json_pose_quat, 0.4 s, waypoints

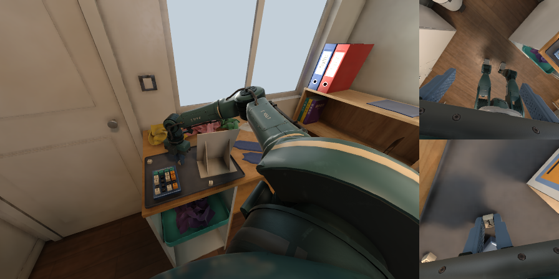R 517 -327 23, 0 0 -100, -96 -29 0, 18. L 380 170 335, 0 0 -100, 0 -100 0, 110. Base. Head -48 36. Camera 88 -65 503, 54 -60 -59, -74 -67 0
{"right": {"position": [0.517, -0.327, 0.023], "rotation": [0.000, -0.805, 0.594, 0.003], "gripper": 0.018}, "left": {"position": [0.380, 0.170, 0.335], "rotation": [0.000, 1.000, 0.000, 0.000], "gripper": 0.110}, "base": [0.000, 0.000, 0.000], "head": [-0.837, 0.630]}

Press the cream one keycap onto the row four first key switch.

{"right": {"position": [0.505, -0.293, 0.073], "rotation": [0.001, -0.854, 0.520, 0.002], "gripper": 0.014}}
